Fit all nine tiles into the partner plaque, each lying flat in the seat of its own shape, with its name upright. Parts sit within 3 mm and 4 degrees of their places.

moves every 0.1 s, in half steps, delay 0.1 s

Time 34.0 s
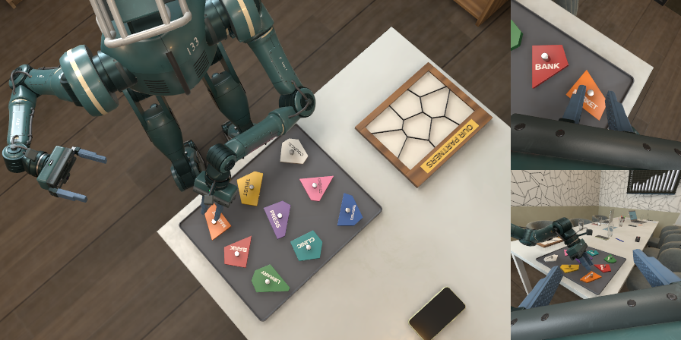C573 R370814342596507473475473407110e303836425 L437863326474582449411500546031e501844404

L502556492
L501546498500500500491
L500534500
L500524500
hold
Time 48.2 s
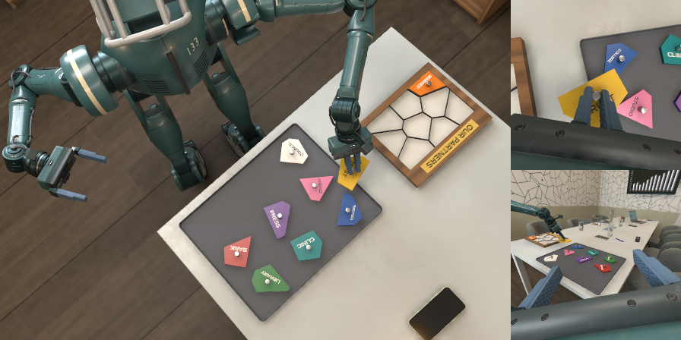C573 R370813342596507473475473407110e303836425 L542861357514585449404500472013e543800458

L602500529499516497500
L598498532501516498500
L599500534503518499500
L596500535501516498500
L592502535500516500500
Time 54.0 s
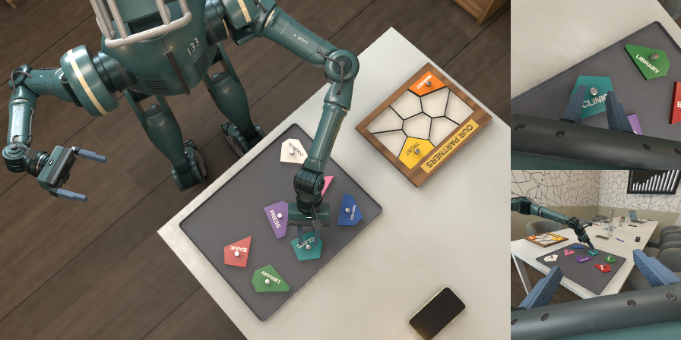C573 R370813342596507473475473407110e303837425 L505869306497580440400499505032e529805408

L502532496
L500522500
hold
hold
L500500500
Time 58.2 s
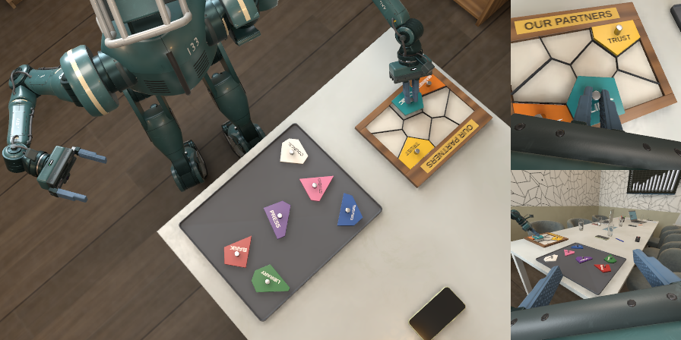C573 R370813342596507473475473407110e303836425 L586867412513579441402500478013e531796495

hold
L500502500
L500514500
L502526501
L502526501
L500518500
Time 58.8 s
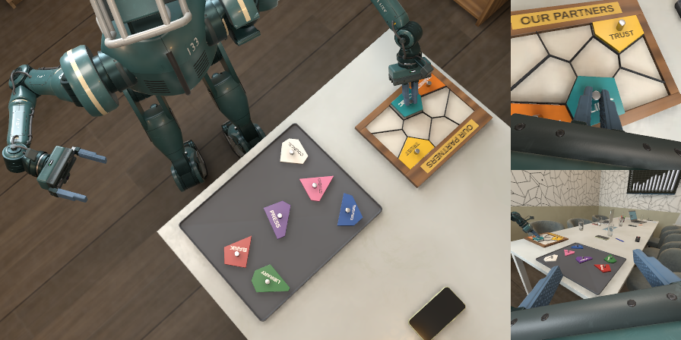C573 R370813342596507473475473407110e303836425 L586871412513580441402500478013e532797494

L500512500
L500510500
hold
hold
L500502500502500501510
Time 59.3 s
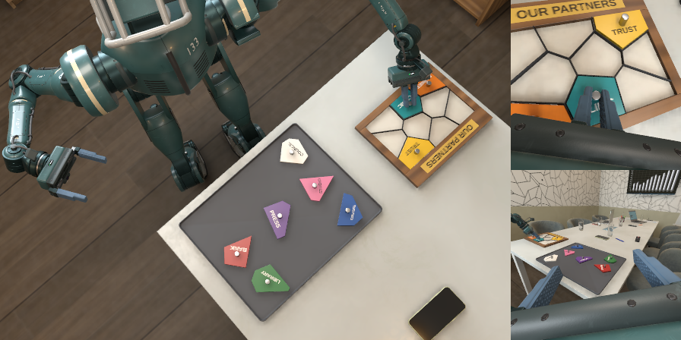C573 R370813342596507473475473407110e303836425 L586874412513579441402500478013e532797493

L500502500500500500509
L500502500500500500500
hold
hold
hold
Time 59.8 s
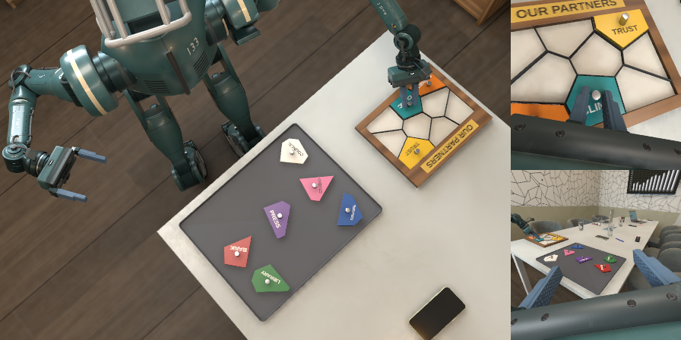C573 R370814342596507473475473407110e303836425 L586874412513579441402500478022e532797493

L500496500500500500510
L500480500
L496464498
L479452485500504500500
L460450469502510501500
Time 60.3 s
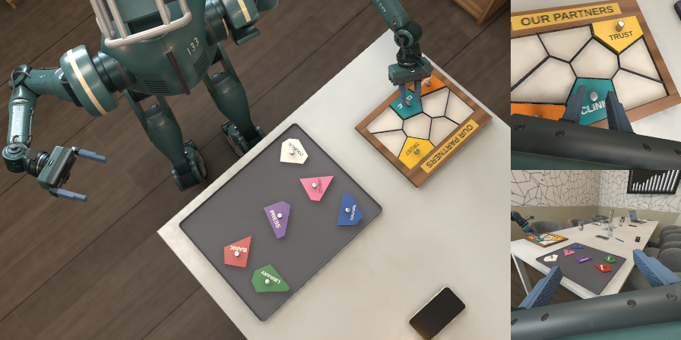C573 R370813342596507473475473407110e303836425 L586869411513579441402500478032e532796494

L438464449502514501500
L422480436502518501500
L415492433502520501500
L413498432502520501500
L412500431502520501500
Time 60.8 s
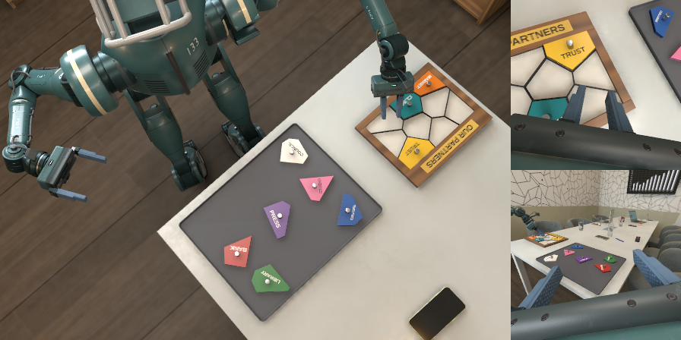C573 R370813342596507473475473407110e303836425 L567862396504581441400500494032e532796493

L413500432503520499500
L413500432503522499500
L413500432502522501500
L413500434502520501500e524504438
L413500434502520501500e523502433
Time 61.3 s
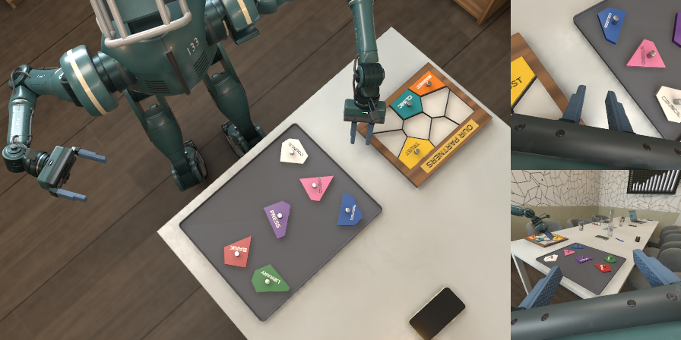C573 R370813342596507473475473407110e303836425 L543862376492582444401500513032e538798481

L413500432503520499500e521500423
L415500433503520499500
L421500438500518500500
L430506447502516501500
L448516460502512501500
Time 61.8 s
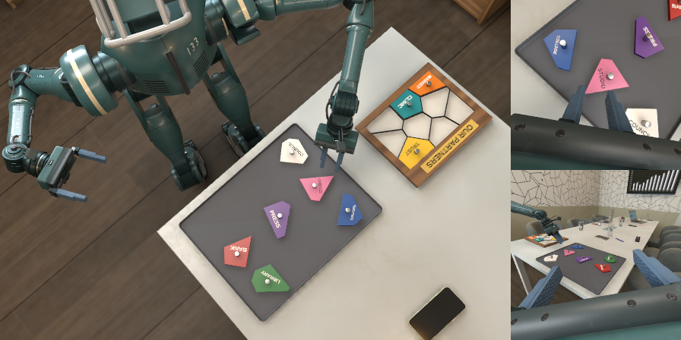C573 R370813342596507473475473407110e303836425 L520862359483583447405500531032e543798461

L470524476500508500500
L485518490
hold
hold
hold
hold
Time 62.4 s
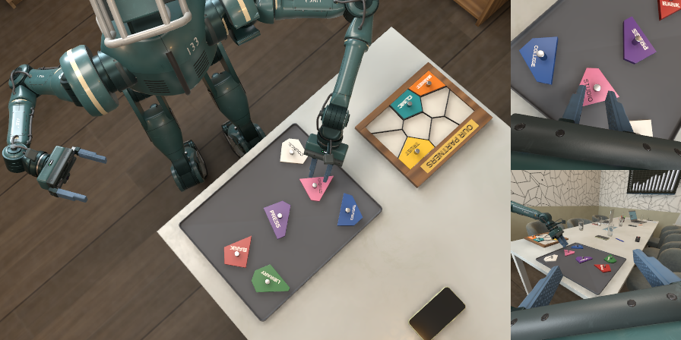C573 R370813342596507473475473407110e303836425 L514866354480584449407499536032e543800452

L491512487
L483526476
L486540479
L492544489501500498490e497508474
L497534496
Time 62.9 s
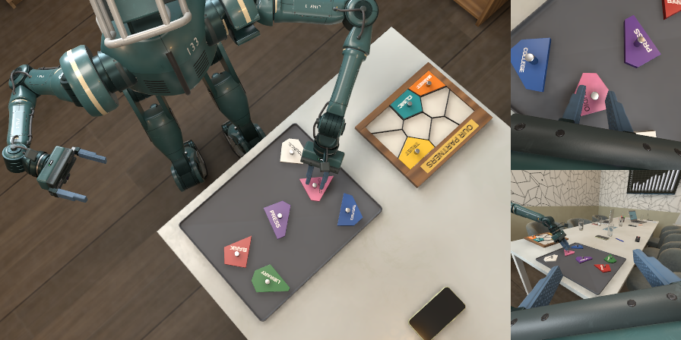C573 R370814342596507473475473407110e303836425 L512872350480584449407499536032e543802447

L499520497
L502512501
hold
L500500500
L500498500500500500485
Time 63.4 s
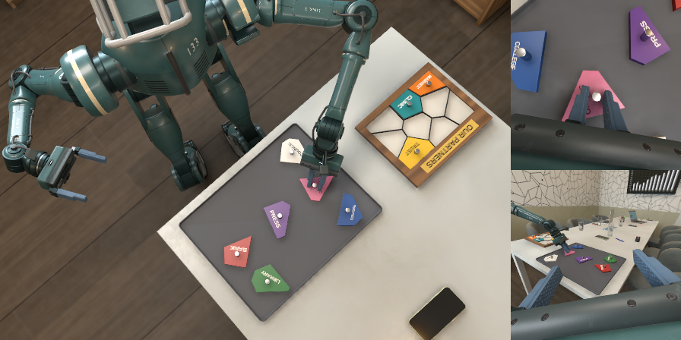C573 R370813342596507473475473407110e303837425 L511876350481584449407500536022e543803445

hold
L500500500
hold
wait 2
L500480500
L504460502500496500500
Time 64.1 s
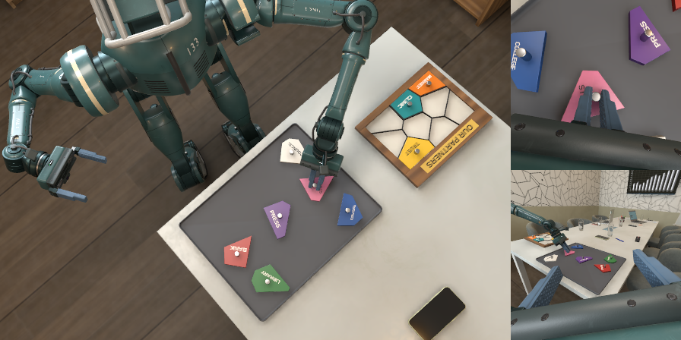C573 R370813342596507473475473407110e303837425 L511876350481584449407500536013e543803445

L519448507500482500500
L538448514499464502500
L553458520499450502500
L559472525500442500500
L563482527501438498500
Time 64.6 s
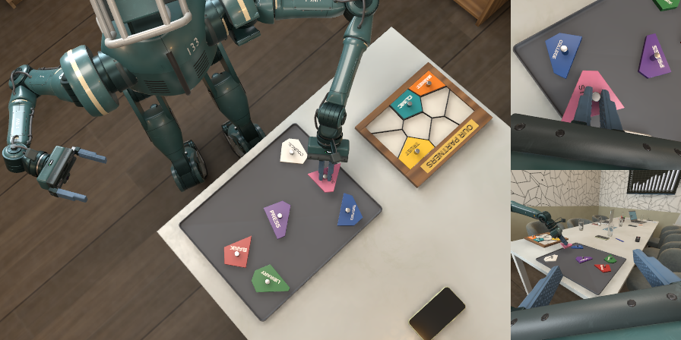C573 R370813342596507473475473407110e303837425 L520864353496584445400499506013e543800452

L564488528498438499500
L566494529500438500500e499498515
L563496530500436500500e500494504
L563498531500438500500
L563500531500438500500
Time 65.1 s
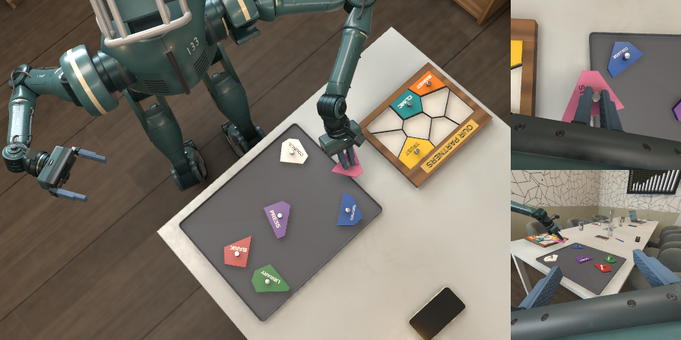C573 R370814342596507472475473407110e303836425 L538861362528584453414500449013e543799458

L563500534500438500500
L561500535500438500500
L561500535501436498500
L559500534501436498500
L559498534500438500500
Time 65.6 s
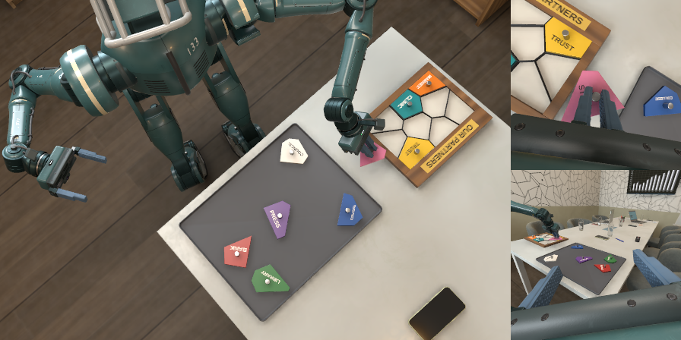C573 R370813342596507473475473407110e303836425 L555861371550584477457500410013e543800456

L558500536500438500500e500496478
L557500538501438498500
L554500536501440498500
L545510531500448500500
L535518524498460499500
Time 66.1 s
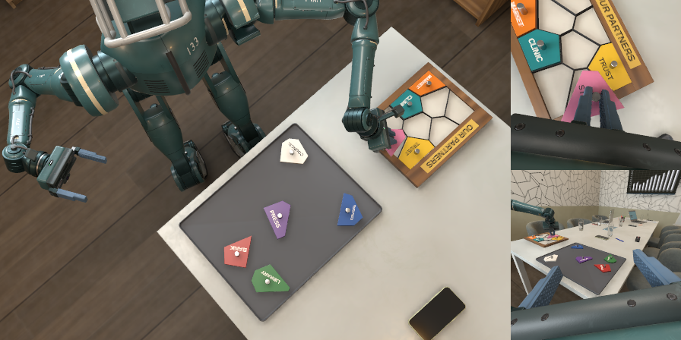C573 R370814342596507473475473407110e303836425 L570862381554584508514500401013e543800451

L520524514498478499500
L505526503500492500500
L500518500
L500506500
hold
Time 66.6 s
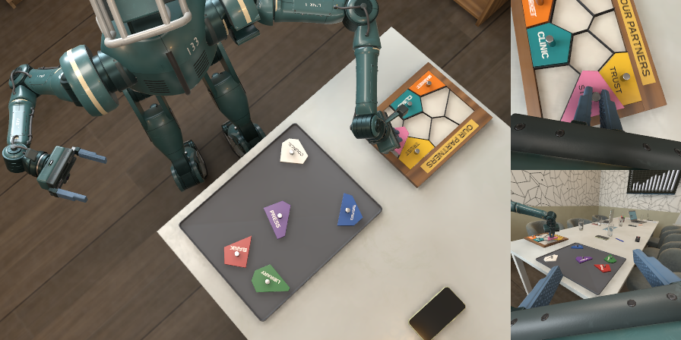C573 R370814342596507473475473407110e303836425 L574867384553584516529500404013e543802448

hold
L497518501
L496534503
L498532504
L499520502
L498512499
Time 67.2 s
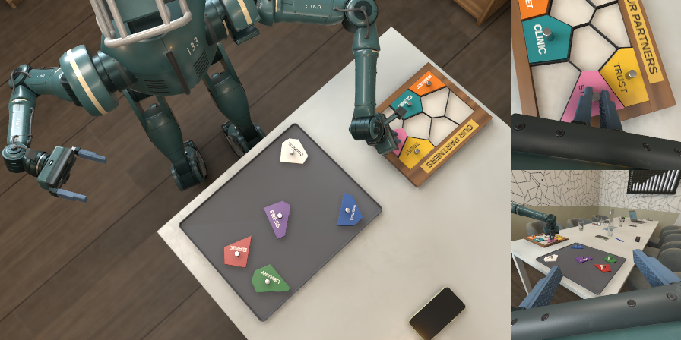C573 R370813342596507473475473407110e303836425 L573873384553584516528500404013e543804447

L498510499
hold
hold
L500502500500500500510
L500502500500500500509
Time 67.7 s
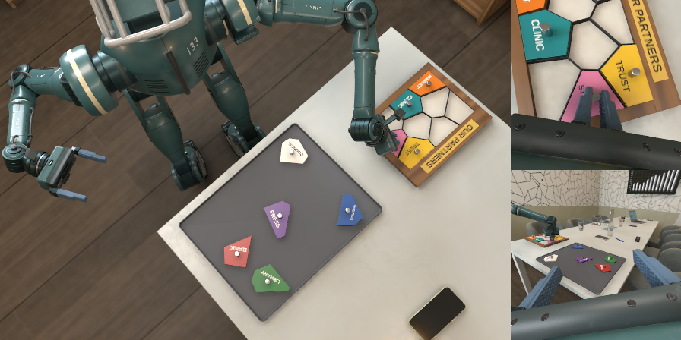C573 R370813342596507473475473407110e303836425 L573875384552584516528500404013e543805447

hold
hold
L500496500500500500510
L500480500
L497462496500502500500
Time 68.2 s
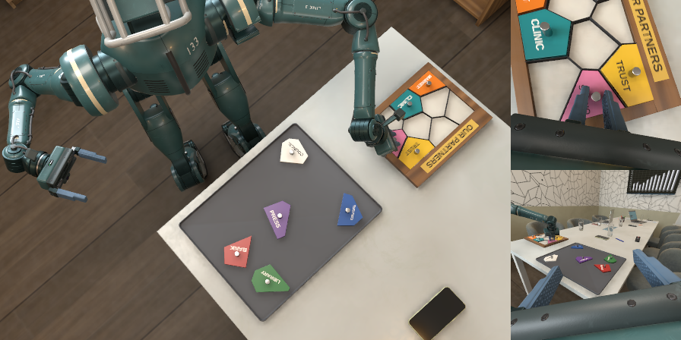C573 R370813342596507473475473407110e303836425 L573875384552584516528500404022e543805447

L478452487500506500500
L455448473500508500500e501480489
L430462460501512498500e498486472
L412480449501518498500e496494460
L404492445500520500500
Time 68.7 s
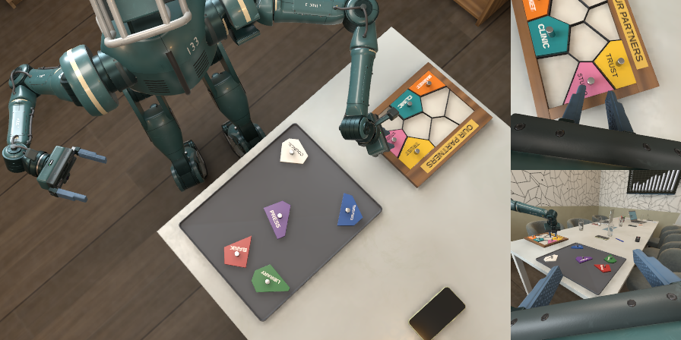C573 R370813342596507473475473407110e303836425 L564863379554584512522500402032e543801445

L404498445500518500500
L404500442500518500500
L402502442500520500500
L403500444500520500500e473504428
L403500444500520500500e468502426
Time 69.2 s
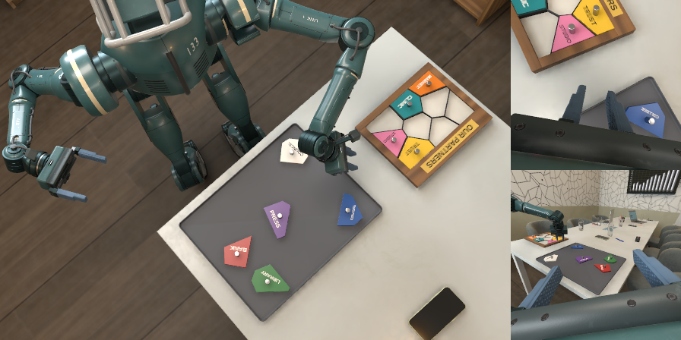C573 R370813342596507473475473407110e303836425 L537862363556583502503500400032e539803428

L404500445500520500500e462504425
L403502444500520500500
L404500445498520499500
L403500444498520499500
L403500444500518500500
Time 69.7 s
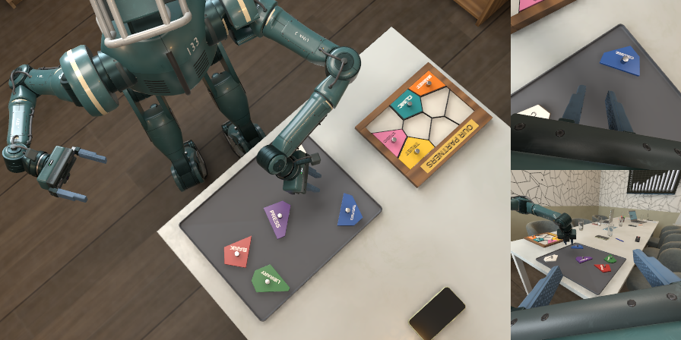C573 R370813342596507472475473407110e303836425 L511862347555583491484500401032e529804408

L403500444500520500500
L408500447500520500500
L422504454498516499500
L441514466498512499500
L462522478500508500500
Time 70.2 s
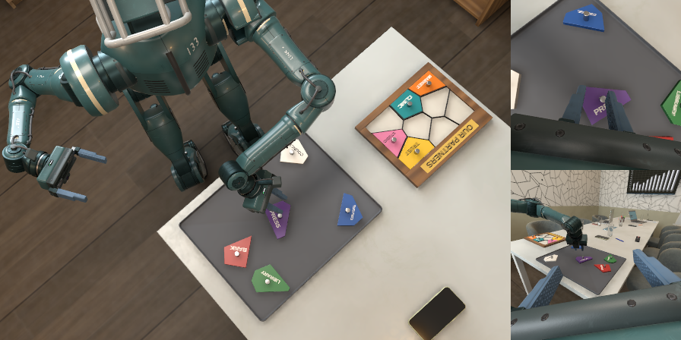C573 R370813342596507473475473407110e303836425 L486863333554582482468500405032e512806392

L483516489
hold
hold
hold
L517512497
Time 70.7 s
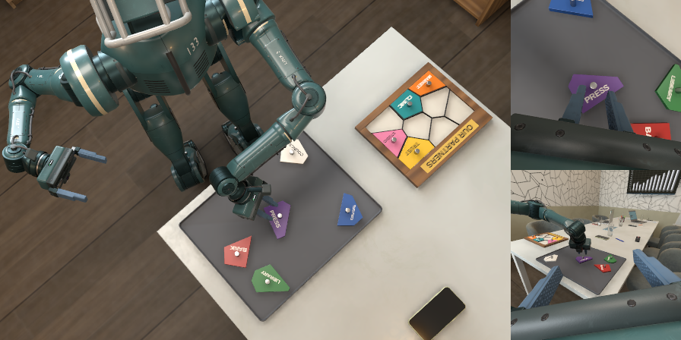C573 R370813342596507473475473407110e303836425 L481866330553582480464500407032e508808389

L530528493
L528540494
L515544496500500500490
L505536498
L501522498
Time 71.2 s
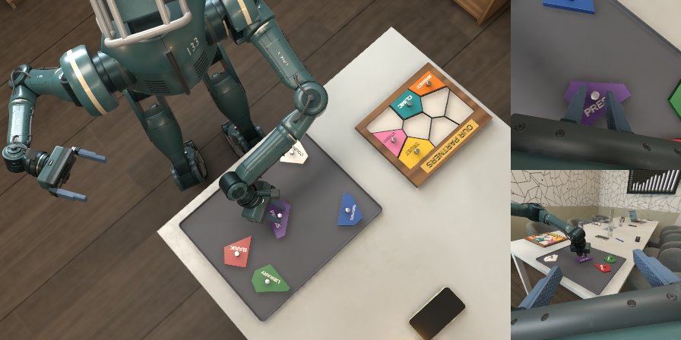C573 R370813342596507473475473407110e303836425 L486875328553582480465500406025e509812391

L498510499
hold
L500500500
L500500500500500500485
hold
hold
